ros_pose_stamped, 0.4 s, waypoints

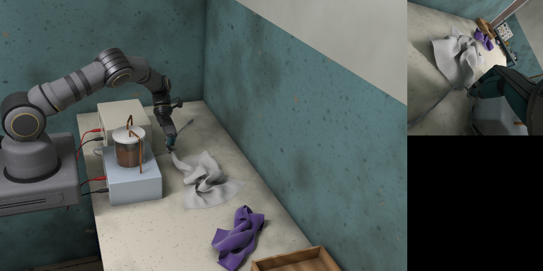R 476 146 54, -10 -4 -99, 8 -100 3, 0, tips 13 34 106, 13 46 106, 6 38 53. Base. Camera 178 -1083 836, 28 82 -50, 95 -30 4
pose: {position: {x: 0.4762, y: 0.1456, z: 0.0537}, orientation: {x: 0.998, y: 0.039, z: -0.050, w: 0.019}}
gripper: {position: 0.0000}
thumb: {thumb_x: 0.0125, thumb_y: 0.0343, thumb_z: 0.1057}
index: {index_x: 0.0135, index_y: 0.0459, index_z: 0.1062}
middle: {middle_x: 0.0058, middle_y: 0.0376, middle_z: 0.0529}
base: {forward: 0.0000, left: 0.0000, turn_left: 0.000}

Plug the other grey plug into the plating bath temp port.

pose: {position: {x: 0.4833, y: 0.1603, z: 0.0256}, orientation: {x: 0.993, y: 0.103, z: -0.051, w: -0.011}}
thumb: {thumb_x: 0.0144, thumb_y: 0.0532, thumb_z: 0.0988}
index: {index_x: 0.0175, index_y: 0.0268, index_z: 0.0984}
middle: {middle_x: 0.0058, middle_y: 0.0376, middle_z: 0.0528}
base: {forward: 0.0001, left: 0.0000, turn_left: 0.000}
